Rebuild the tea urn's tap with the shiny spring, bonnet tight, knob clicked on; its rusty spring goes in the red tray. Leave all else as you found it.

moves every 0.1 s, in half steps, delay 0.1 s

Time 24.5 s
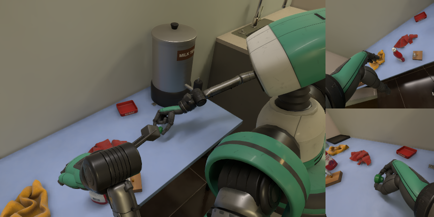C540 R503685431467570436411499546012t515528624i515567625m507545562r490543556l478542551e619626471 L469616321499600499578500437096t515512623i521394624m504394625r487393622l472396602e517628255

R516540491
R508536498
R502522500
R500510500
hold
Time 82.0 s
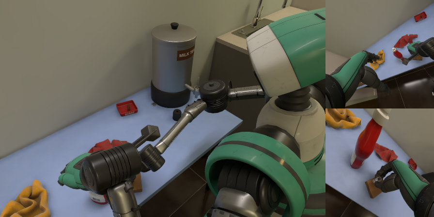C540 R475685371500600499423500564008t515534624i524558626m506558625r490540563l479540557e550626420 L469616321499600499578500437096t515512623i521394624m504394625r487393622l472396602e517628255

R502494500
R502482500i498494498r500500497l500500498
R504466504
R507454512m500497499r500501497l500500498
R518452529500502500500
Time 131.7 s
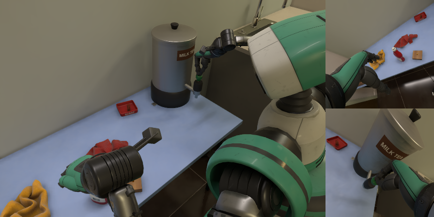C540 R546639483500600499445501583000t514542624i523549625m506549624r490540559l479539554e645598470 L469616320499600500578500437096t515512623i521394624m504394625r487393622l472396602e516629255

R500504498502500500500
R502506498t502513495i499495498l500501499
Rr499501499l500501499
R502502502t502511496i499496498m500496498
R502492500t501501498i501507501m500505500r500500501l500500501
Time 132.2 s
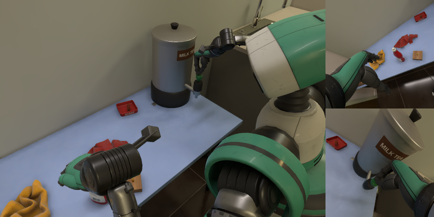C540 R545640483499600500445500583000t515542623i523549625m506549624r490541557l479541551e645598470 L469616321499600499578500437096t515512623i521394624m504394625r487393622l472396602e516629255

R504478498500500498500t500484501i501519501m500515501r500499506l501499506
R509458490t500473501i501524501m501526501l500499505
R519444479t500474502i500523500m500522501l500499503
R534442464i499515499m500517500r500500502l500500502
R544448454t500494500r500500502
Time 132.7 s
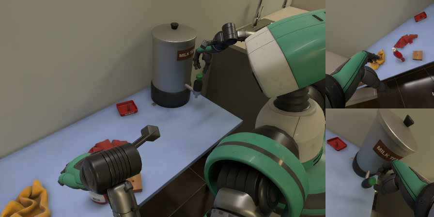C540 R548631481500600500445500583041t515518625i524575626m506574625r490540563l478540556e647597469 L469616321499600499578500437096t515512623i521394624m504394625r487393622l472396602e516629255

R549454449r500500502
R546460452i500501500r500500502l500500502
R534470462r500500502
R523480475
R511490487
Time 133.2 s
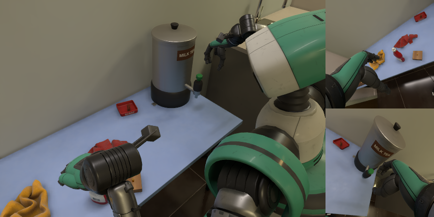C540 R558621470500600500445500583050t515514625i523579625m506580625r490540566l478540559e653597466 L469616321499600499578500437096t515512623i521394624m504394625r487393622l472396602e516629255

hold
hold
hold
hold
hold
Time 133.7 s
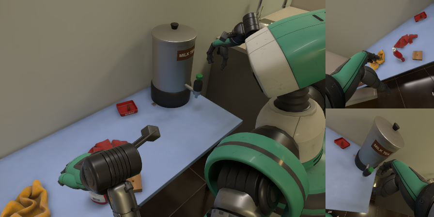C540 R559620469500600500445500583050t515514625i523579625m506580625r490540566l478540559e653597466 L469616321499600499578500437096t515512623i521394624m504394625r487393622l472396602e516629255

hold
hold
hold
hold
hold
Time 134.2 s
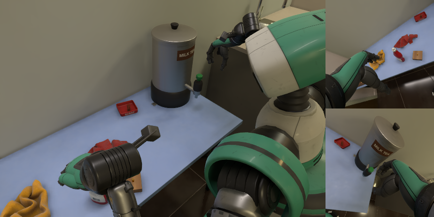C540 R559620469500600500445500583050t515514625i523579625m506580625r490540566l478540559e653597466 L469616321499600499578500437096t515512623i521394624m504394625r487393622l472396602e516629255

done
